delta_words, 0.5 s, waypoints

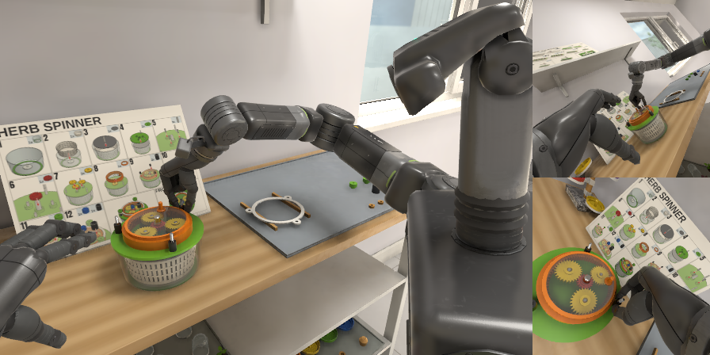R -176 358 655, 0 100 0, -91 0 41, 6, tips 15 30 124, 16 57 126, 6 45 63, -11 43 56, -22 42 51. L -225 287 322, 12 64 76, -10 77 -63, 96, tips 15 12 123, 21 -106 124, 4 -106 125, -13 -107 122, -28 -104 102. Base. Camera 467, 1 40 92, 100 -2 0

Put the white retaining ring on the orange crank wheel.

R up 12 open 5t500499501i499508499m500499508r500498506l500498504 L right 0 tipaway 0 B500500501
